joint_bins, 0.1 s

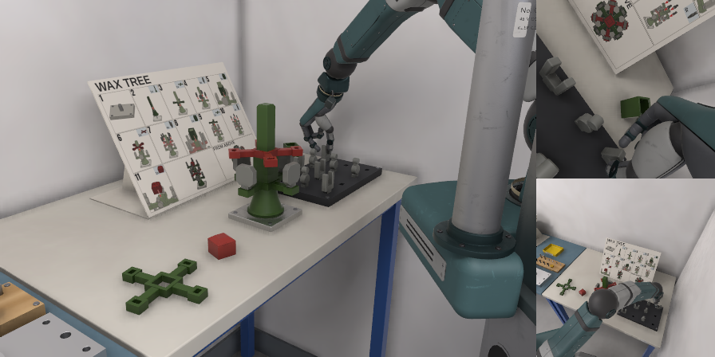R joints -21 47 79 27 -37, 674 233 861, 7 -36 -93, 61 76 -25, 11, tips 15 29 124, 15 66 125, 6 43 75. Torso joints 580. Base. Camera -572 439 1220, 94 -5 -34, -5 -100 1

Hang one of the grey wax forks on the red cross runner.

128 128 128 128 128 14 128 128 128 128 128 128 128 128 128 128 128 128 128
